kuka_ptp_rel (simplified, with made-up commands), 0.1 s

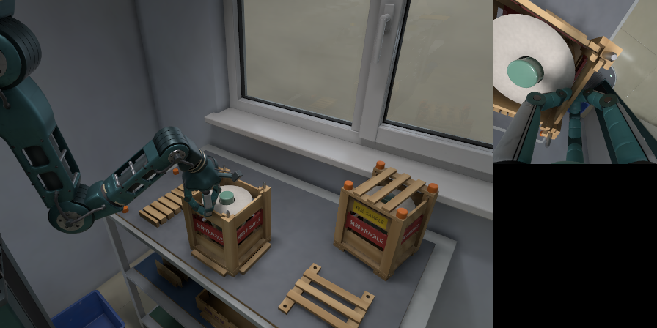R joints 23 -3 128 23 -92 150, 381 -80 208, 0 0 -100, -97 -25 0, 1, tips 0 -13 152, 6 3 150, -6 3 149. Torso joints 823. Base. Camera 92 -703 775, 48 70 -53, 81 -58 -4

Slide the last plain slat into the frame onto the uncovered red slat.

PTP_REL {A1 -0.10, A2 -0.08, A3 -0.03, A4 -0.05, A5 0.12, A6 0.04}
GRIP(0.0)
SET_thumb({thumb_x 0.0, thumb_y -7.1, thumb_z 3.0})
SET_index({index_x 7.0, index_y 4.0, index_z 4.0})
SET_middle({middle_x -7.0, middle_y 3.0, middle_z 4.0})
